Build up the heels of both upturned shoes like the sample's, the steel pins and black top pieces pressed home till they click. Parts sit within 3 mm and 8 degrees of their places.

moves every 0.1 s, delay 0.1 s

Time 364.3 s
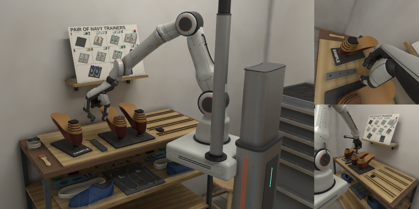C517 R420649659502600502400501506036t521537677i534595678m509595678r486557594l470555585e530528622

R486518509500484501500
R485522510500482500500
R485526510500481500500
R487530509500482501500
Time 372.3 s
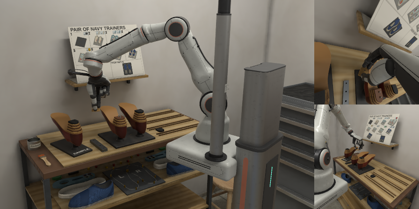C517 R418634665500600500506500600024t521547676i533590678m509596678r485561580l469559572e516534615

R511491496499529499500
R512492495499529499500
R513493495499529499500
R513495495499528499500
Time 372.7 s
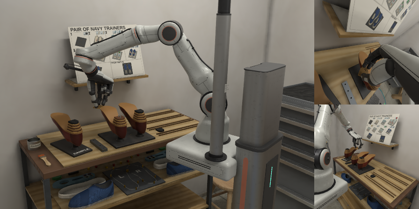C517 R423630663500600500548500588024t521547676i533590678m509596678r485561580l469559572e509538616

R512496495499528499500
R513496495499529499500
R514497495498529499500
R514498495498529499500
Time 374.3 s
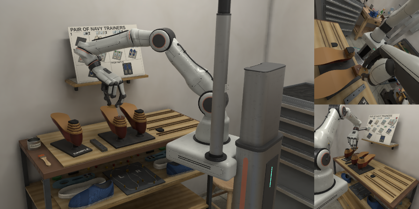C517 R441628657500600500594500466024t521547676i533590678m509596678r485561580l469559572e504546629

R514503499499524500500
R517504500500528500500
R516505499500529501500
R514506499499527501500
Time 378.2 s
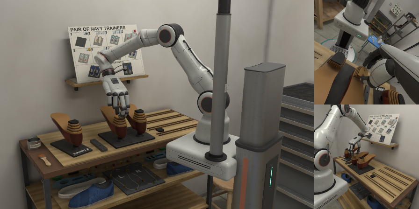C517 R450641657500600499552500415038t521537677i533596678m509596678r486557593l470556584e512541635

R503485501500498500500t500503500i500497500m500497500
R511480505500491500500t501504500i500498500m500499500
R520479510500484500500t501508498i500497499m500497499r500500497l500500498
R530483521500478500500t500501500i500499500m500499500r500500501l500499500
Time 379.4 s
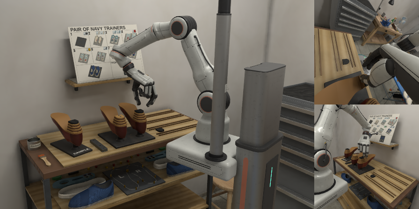C517 R481636685497600497599502485032t521540677i533593678m509593678r486557594l470556585e527532631

R534529528501472499500
R532536523501473499500
R528541518501475500500
R522543511501478500500
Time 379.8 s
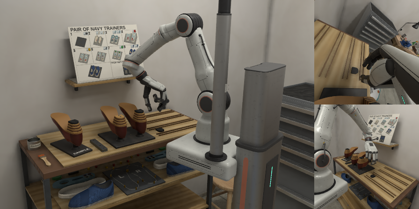C517 R496649698499600495596502528032t521540677i533593678m509593678r486557594l470556585e533529630

R515541506502482500500
R508532502502489500500
R503520500501495500500
R501509499501498500500
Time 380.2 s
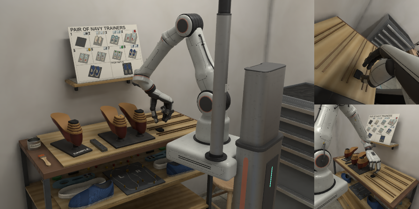C517 R503667702500600496585503552032t521540677i533593678m509593678r486557594l470556585e533530632

hold
R501500499
hold
hold
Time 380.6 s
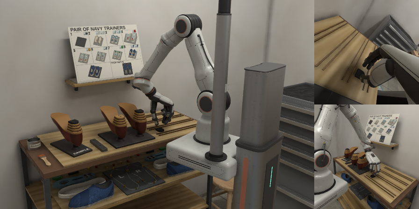C517 R503669701500600496584502554032t521540677i533593678m509593678r486557594l470556585e532531633

hold
hold
hold
R500500500
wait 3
R501502499
R501506499
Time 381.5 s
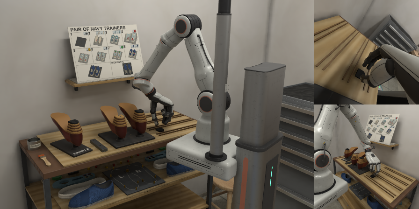C517 R502669701500600497584502554032t521540677i533593678m509593678r486557594l470556585e531531633

R500512500
R499515500
R500513500
R500508500t500503500i500497500m500497500
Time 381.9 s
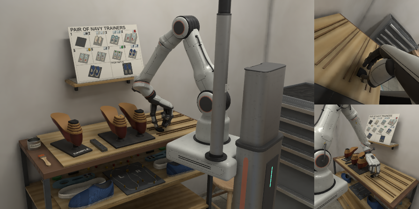C517 R502675701500600496584502554032t521540677i533593678m509593678r486557594l470556585e528533636

R501504499t500505500i500495500m500495500
Rt500505500i500495500m500495500
Rt500501500i500499500m500499500
Rt500506498i500497499m500498499r500500499l500500499
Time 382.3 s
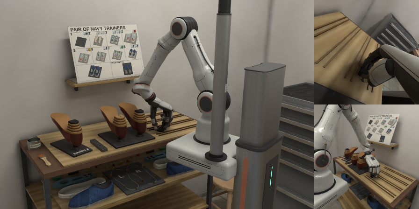C517 R502676701500600497584502554027t521542677i534591679m509590678r486557594l470556585e528533637

Rt500507498r500500496l501500496
Rt500508498i500495499m500496499
Rr500500496l501501496
Rr500501496l500501497
Ri499497499l500501497
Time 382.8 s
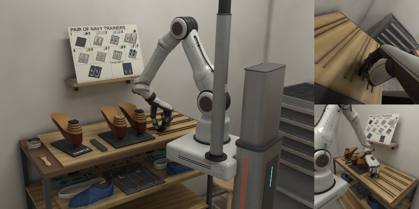C517 R502676701500600497584502554020t521547676i534588678m509589678r486557589l470556580e528533636

R500500499t501505499r500501497l500501497
Rt501506499i499497499m499497499r500501497l500501497
R500499500t501506498i500497499r500501497
R501498500t501507498i500497499m499496498r499501497l500501498
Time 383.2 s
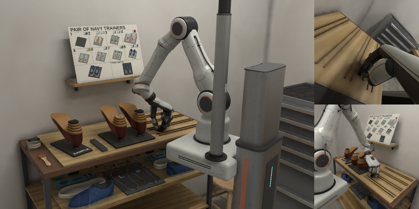C517 R502676701500600497584502554019t521548676i533587677m509588678r486558585l469558577e528533636

R501497499t501508498i500497499r499501497l500501498
R501497499t501508498m500495498r500501497l500501497
R501496500r500501497
R501495500r500502498
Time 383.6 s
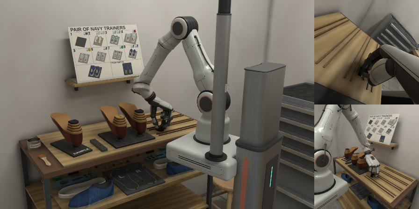C517 R502675701500600497584502554017t521549676i533585677m509589678r486559582l469559574e528533636

R501495500r499502498
Rl500500499
R500498500
hold
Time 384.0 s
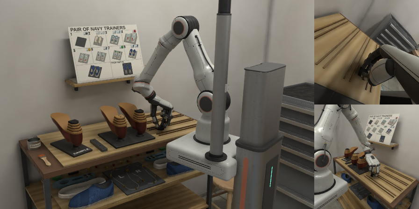C517 R502674701500600496584502554017t521549676i533585677m509589678r485561580l468559573e529532635

hold
R501493499
R500484498
R496471497
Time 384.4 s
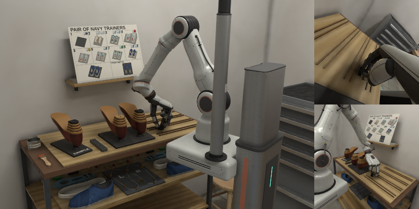C517 R502672701500600497584502554017t521549676i533585677m509589678r485561579l468559572e531531634

R492461495
R487455491
R482453488
R477454485
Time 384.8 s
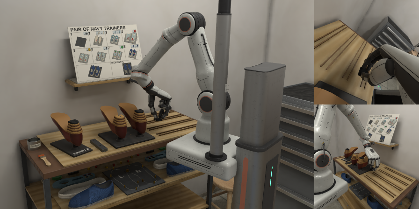C517 R497654698500600497584502554017t521549676i533585677m509589678r485561579l468559572e537527625

R474457482
R471461479500500500500
R468465476
R465471472500500500500
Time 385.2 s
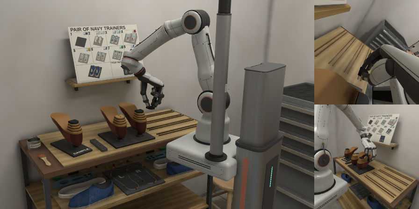C517 R485636690500600498584501554017t521549676i533585677m509589678r485561579l468559572e539525620

R463480468500500500500
R462489465500499500500
R461495463500499500500
R461501462500499501500
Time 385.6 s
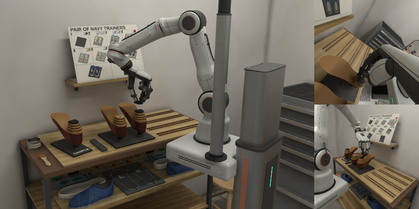C517 R471628678501600499584500554017t521549676i533585677m509589678r485561579l468559572e534526618

R463505463500499501500
R467507466500500501500
R472509472500500501500
R482510482
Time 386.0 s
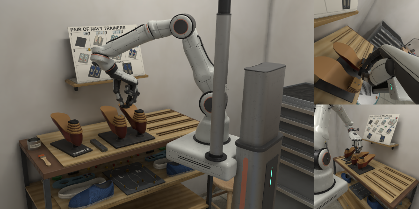C517 R453630661501600501584499555017t521549676i533585677m509589678r485561579l468559572e521531616

R492510492
R498506498
hold
hold
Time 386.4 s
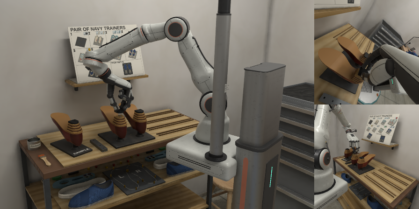C517 R449634657501600501584499555017t521549676i533585677m509589678r485561579l468559572e519533616

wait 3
R502499500
hold
hold
R501503501
R501506502500501501500
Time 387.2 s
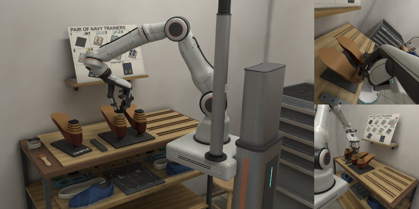C517 R449634657500600501584500555017t521549676i533585677m509589678r485561579l468559572e519532616

R501508502
R501507501500501500500
R502505500
R502502500
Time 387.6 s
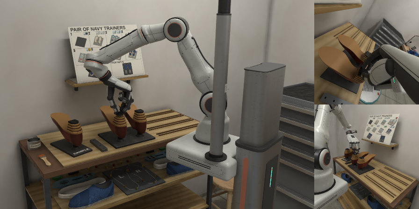C517 R449637658500600501584500554017t521549676i533585677m509589678r485561579l468559572e518533616

R503501500
R503502501
R502502501
R502503500
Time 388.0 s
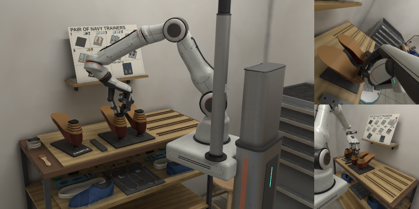C517 R450639658500600501584500554017t521549676i533584676m509589678r485561579l468559572e517533616

hold
hold
R501504501
R501506501
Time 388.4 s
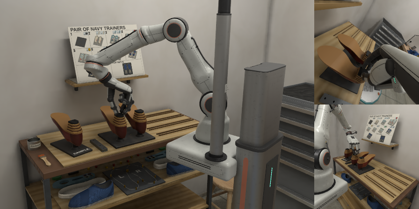C517 R450639658500600501584500554017t521549676i533584676m509589678r485561579l468559572e517533616

R502509500
R502512500
R502515500
R502519500
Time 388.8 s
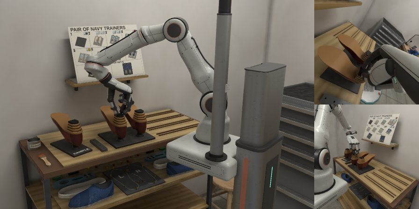C517 R450639658499600501584500554017t520548676i533583676m509589678r485561579l468559572e517533616

R501520500
R501521500
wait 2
R501515500t503515496i499497500m500492497l501500501
R501509500t503520494i499494499m500489496
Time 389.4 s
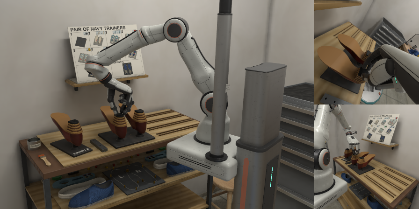C517 R450639658499600501585500553017t520548675i533583676m509589678r485561579l468559572e517534616

R502505500t503521493l501500500
R502501500
R502499500
R502498501
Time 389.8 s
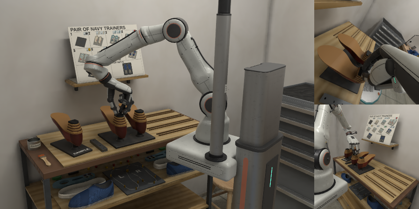C517 R449639658500600501584500554013t521549675i532577675m509589678r485561580l469559572e517534616

hold
hold
R502498501
R502497501
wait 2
R502498501t503518494i500501500m499490495r500500501l500500501
R502499501t502507498i501507502m499495498r500500504l502497503
Rt501495500i501513503m500502499r501495508l501498506
Rt501491501i502514503m500504500r500498507l501498507
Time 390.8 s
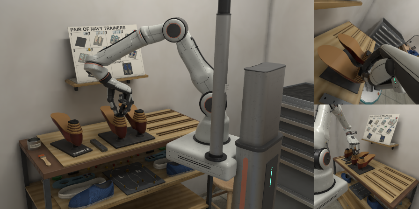C517 R449639658500600501584500554015t521549676i532581675m509589678r485561582l469557574e517533616

Rt501489501i501514503m500505500l500499505
R501498500t500493501i501507501r500500503
R501495500t500498500i500501500m500501500r500500503l501500502
R502493500r500500503l501500502
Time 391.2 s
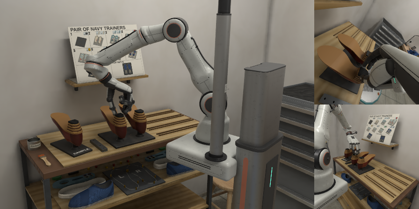C517 R450639658500600501584500554034t522539676i534595678m509594678r486558589l469556580e517533616

R502491500t500501500r500500503l501500502
R502490499t500497500i500503500m500503500l500500503
R503486497t500491500i500509500m500509500r500499502
R504482496t500486500i500514500m500514500r500499502l501500502
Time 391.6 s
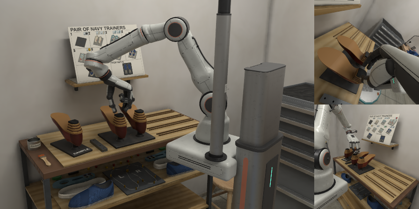C517 R450635658500600501584500554036t522538676i534595678m509595678r486558592l469556584e519532616

R506478493t500484500i500515500m500515500
R508477491t500489500
R509476490
R508477491
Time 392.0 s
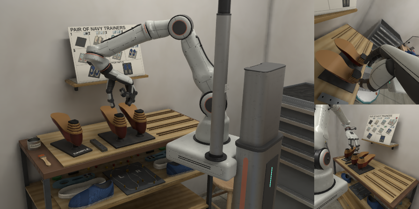C517 R452625654500600501584500554069t521522676i534611678m509611678r486557594l470556585e525529614

R507479492
R506482493
R504485494
R504488495
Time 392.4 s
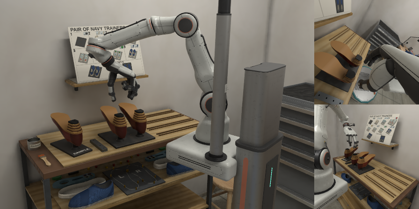C517 R455616651500600501584500554070t521521676i534612678m509612678r486557594l470556585e529528612

R503492498
R502495499
hold
hold
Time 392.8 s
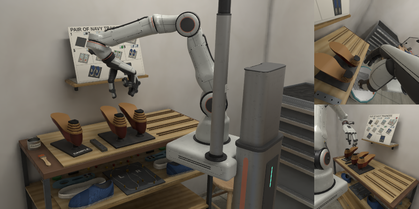C517 R455614650500600501584500554070t521521676i534612678m509612678r486557594l470556585e530527612

hold
hold
hold
hold
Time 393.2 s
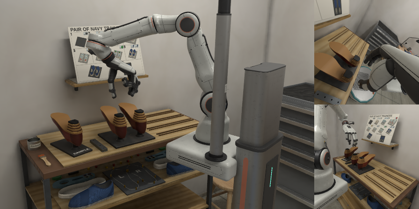C517 R455614649500600501584500554070t521521676i534612678m509612678r486557594l470556585e530527612

hold
hold
R502499500
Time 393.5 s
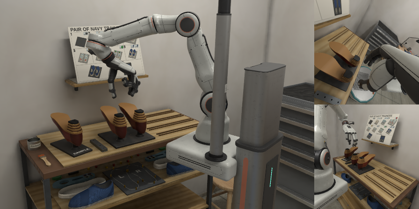C517 R455614649500600501584500554070t521521676i534612678m509612678r486557594l470556585e530527612

done
